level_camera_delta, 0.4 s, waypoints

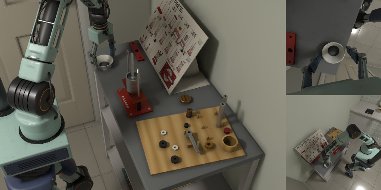R -190 1050 1278, 0 100 0, -63 0 -77, 101. Base. Camera 1089, -1 71 71, 100 1 0

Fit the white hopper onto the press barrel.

R500500500500500499472 B500500500
